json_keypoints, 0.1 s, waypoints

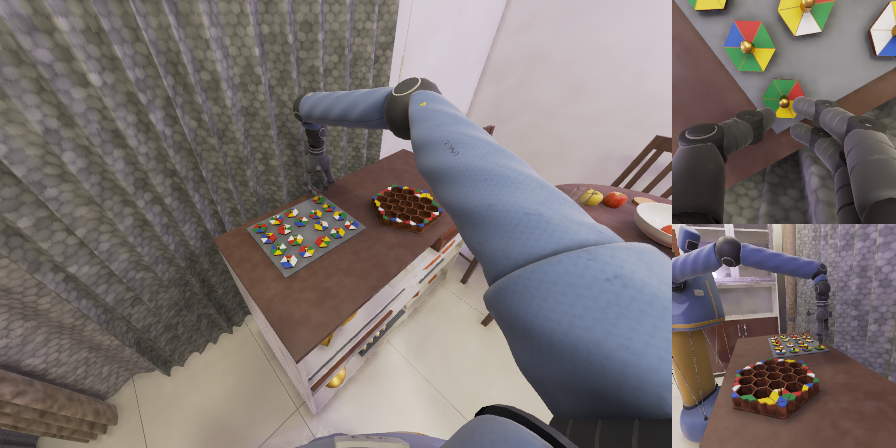R 1022 -94 66, 0 1 -100, 11 99 1, 16, tips 0 -20 177, 15 18 178, -15 18 178. Base. Head -10 42. Camera 141 -18 662, 73 -13 -67, -17 -98 0
{"arm": {"points": [1022.8, -94.7, 186.2, 1020.3, -111.3, 66.0, 1024.3, -75.9, 66.3], "thumb": [0.0, -19.8, 176.7], "index": [15.2, 18.3, 178.2], "middle": [-15.2, 18.3, 178.0]}, "base": [0.0, 0.0, 0.000], "head": [-0.175, 0.734]}

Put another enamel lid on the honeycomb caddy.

{"arm": {"points": [1022.7, -94.6, 178.2, 1020.3, -111.0, 58.0, 1024.2, -76.1, 58.3], "index": [15.2, 17.3, 178.2], "middle": [-15.2, 18.4, 177.9]}, "base": [0.0, 0.0, -0.001], "head": [-0.161, 0.731]}
